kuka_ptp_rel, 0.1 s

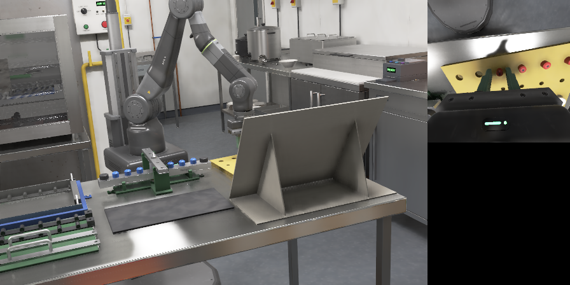R joints -39 38 99 0 43 50, 437 224 29, 0 0 -100, 19 98 0, 31. Torso joints 470. Base. Camera 1858 -686 524, -85 47 -26, 50 86 -8

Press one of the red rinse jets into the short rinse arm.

GRIP(0.0)
